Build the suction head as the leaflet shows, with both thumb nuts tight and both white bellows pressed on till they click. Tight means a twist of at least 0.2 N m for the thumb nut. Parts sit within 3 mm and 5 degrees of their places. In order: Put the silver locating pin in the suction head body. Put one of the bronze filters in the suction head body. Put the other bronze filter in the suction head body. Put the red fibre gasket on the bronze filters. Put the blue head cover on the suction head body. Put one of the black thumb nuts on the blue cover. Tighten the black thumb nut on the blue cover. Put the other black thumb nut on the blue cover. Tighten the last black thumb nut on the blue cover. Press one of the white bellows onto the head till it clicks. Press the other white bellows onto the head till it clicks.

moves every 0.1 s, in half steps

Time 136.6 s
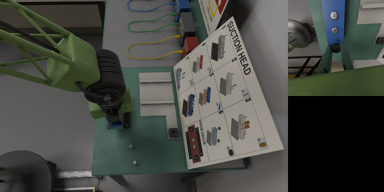C561 R478649307500600500599500517024e399503287

R500500500500580500500
R500500500500580500500
R500500500500580500500
R500500500500582500500
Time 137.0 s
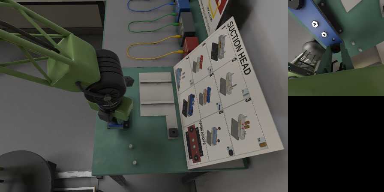C561 R478649307500600500591500458024e399503287

R500500500500582500500
R500500500500582500500
R500500500500578500500
R500500500500548500500
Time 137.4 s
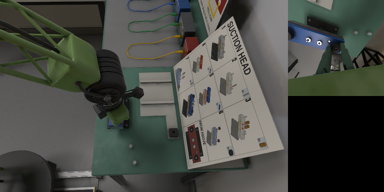C561 R478649307500600500552500414025e399503287

R500500500500516500500
R500500500500504500500
hold
hold
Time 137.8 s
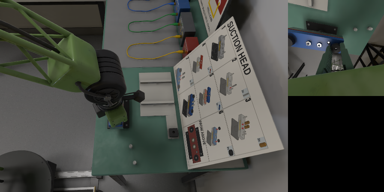C561 R478649307500600500546500411024e399503287

R500500500500500500513
hold
hold
hold
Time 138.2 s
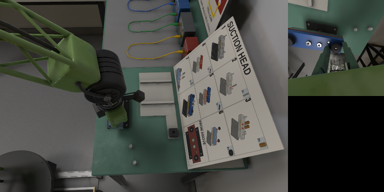C561 R478649307500600500546500411037e399503287

R500496500
R500484500
R502468499
R502450493
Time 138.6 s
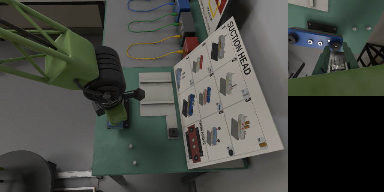C561 R478645307500600500546500411037e397502286

R506444485
R518468464
R529504443500498500500
R540540430
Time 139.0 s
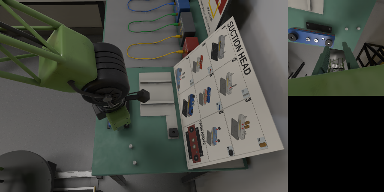C561 R482639300500600500546500411037e395501282

R541562424
R539576425500498500500
R534578432
R527568447
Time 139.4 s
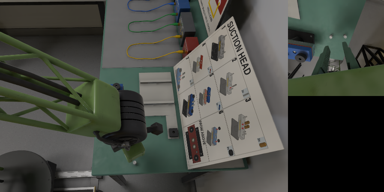C561 R490654284499600501547501412037e410508275

R520558460
R512542476499498498500
R508530487
hold
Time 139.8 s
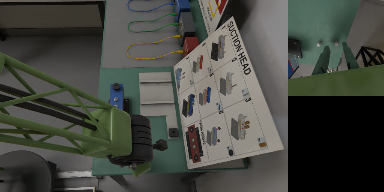C561 R493664278500600500548500412037e418513272

R500504497
hold
hold
R500514500500500500485
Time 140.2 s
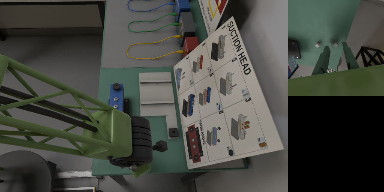C561 R493665277500600500548500412037e418513272

R500528500
R501536502
R500530500
R500518500
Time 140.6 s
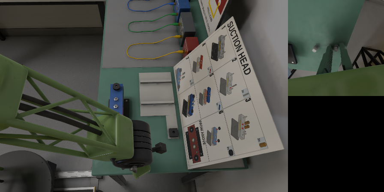C561 R493671277500600500548500412022e422517273

hold
hold
hold
R500500500500500500478
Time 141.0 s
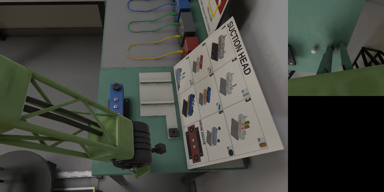C561 R493672277500600500548500412022e423517273

hold
hold
hold
hold
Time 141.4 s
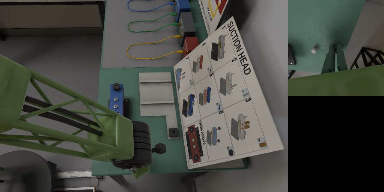C561 R493672277500600500548500412007e423517273

hold
R500498500
R500486500
R500468503
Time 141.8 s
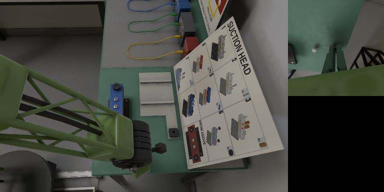C561 R493671277500600500548500412007e422516273

R495442516500498500500
R489422531500492500500
R479418551500474500500
R472426569500456500500
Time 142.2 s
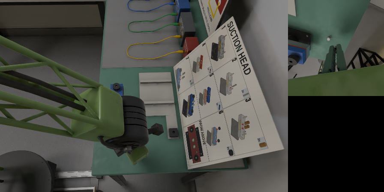C561 R491656284501600500556500417007e411509276

R468436584498448501500
R465446589500446503500
R466460594501446502500
R464472592503450500500
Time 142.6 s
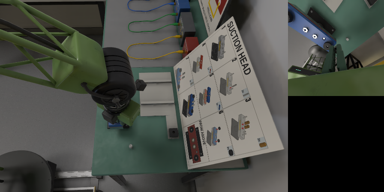C561 R482643306500600500587500451007e399503284

R469488581500460500500
R475504564500472500500
R486516541501486502500
R492520519
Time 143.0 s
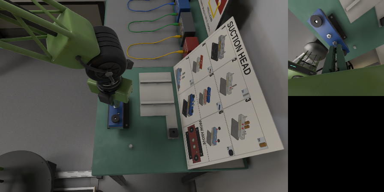C561 R478644318500600499594500467007e396502291

R496514508
hold
hold
hold
R500506500
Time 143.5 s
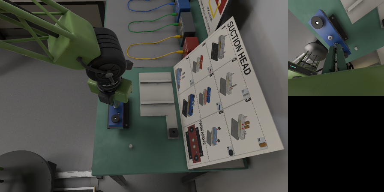C561 R477645319500600500594500467007e397503292

R500512497497500500500
R500516497
R500516500
R500520500
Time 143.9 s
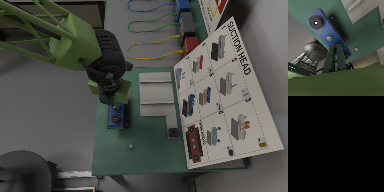C561 R477647319500600499594499467007e398504293

R500526500498500501500
R499526498
hold
R499510498
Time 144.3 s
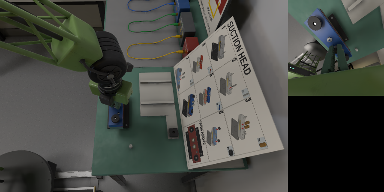C561 R477648319500600498594499467010e399504293

R499504498
R499498498
R499494498
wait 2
R499492498500500500511
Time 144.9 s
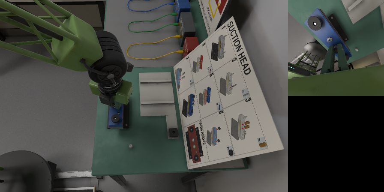C561 R477648319500600498594500467011e399504293

hold
hold
R502502499
R502492499
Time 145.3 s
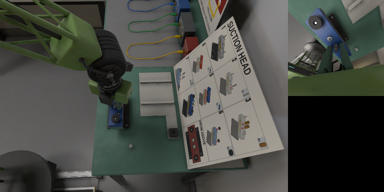C561 R477647319500600498594500467022e398504293

R500476500500498500500
R500458497
R503440490500496500500
R512448473501494502500
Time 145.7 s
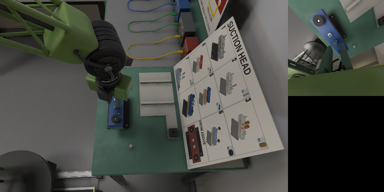C561 R478639318500600498595499469022e393501291

R523480448503494500500
R534522429500494500500
R537552422500492500500
R535574426500492500500
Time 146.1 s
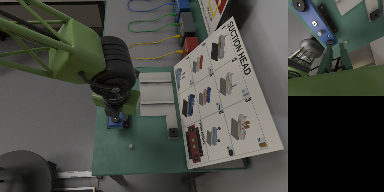C561 R483639306500600499596500473022e399503284

R529586433500492500500
R521584449502494499500
R515574464502494499500
R508556481
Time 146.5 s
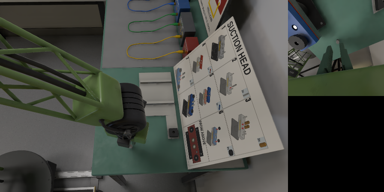C561 R489657293500600500598500478022e412510280

R504540492499498498500
R502524496499498498500
hold
hold
